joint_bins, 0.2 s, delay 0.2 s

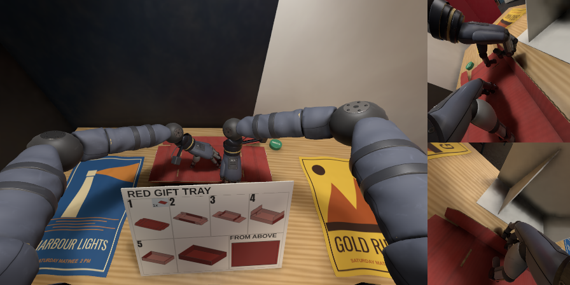R joints 86 16 -118 79 115 -73 -125, 467 -79 836, 21 0 -98, -98 3 -21, 24, tips 16 20 106, 16 74 108, 6 44 75, -10 40 66, -21 39 60. L joints 74 26 -105 73 117 -39 -61, 539 36 816, 2 -2 -100, -1 100 -2, 96, tips 15 12 123, 21 -106 124, 5 -104 126, -13 -107 122, -28 -104 102. Torso joints 733. Base. Head 0 49. Camera 126 0 1442, 66 0 -75, 0 -100 0

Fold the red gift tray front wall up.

127 122 126 111 133 124 117 62 128 128 128 128 128 128 128 128 128 128 128 128 128 128 128 128 128 128 128 128 128 128 255 128 128 128 128 128 128 128 127 128 128 128 128 128 128 128 128 128 128 128 128 128
